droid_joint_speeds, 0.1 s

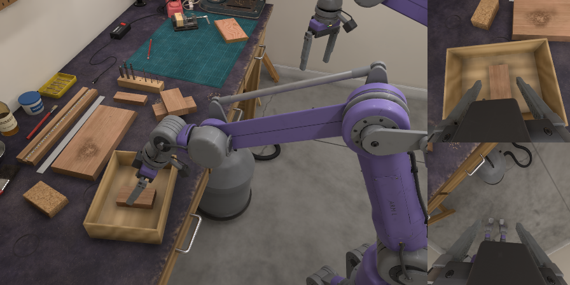R joints -20 19 72 -3 82 20, 485 1 237, 0 0 -100, 0 -100 0, 80. L joints 42 22 110 -2 56 16, 423 624 70, 27 40 -88, 83 -56 0, 80. Torso joints 271. Camera -150 689 803, 61 -32 -72, -47 -88 0

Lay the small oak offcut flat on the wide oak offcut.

[0.00, 0.01, 0.00, 0.00, 0.00, 0.00, 0.00, 0.00, 0.01, 0.00, 0.00, 0.00, 0.00, 0.00, 0.000]
